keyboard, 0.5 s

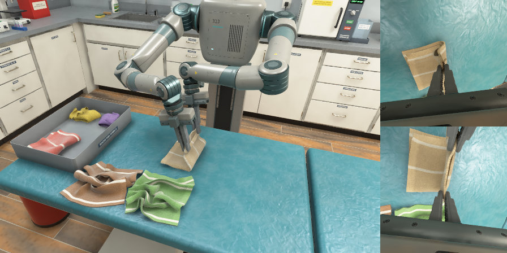R 0 619 766, 25 96 -8, 92 -26 -30, 7. L 44 617 881, 14 92 -37, 91 -26 -31, 6. Base. Camera 724, 1 56 83, 100 -3 0

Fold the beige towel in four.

R> a45 f29 w16 k4 l11 x2 L> a44 f28 w14 k3 l10 x2
